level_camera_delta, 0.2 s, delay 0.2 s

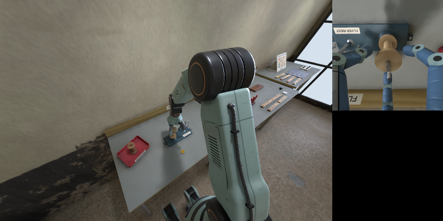R 52 609 467, -2 100 1, -100 -2 -4, 60, tips 0 -38 147, 33 19 146, -33 19 146. Base. Head -32 43. Camera 735, 0 68 73, 100 0 0

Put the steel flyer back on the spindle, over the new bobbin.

R500466500500500500497t500502500i498499500m502499500 B500500500 E500500
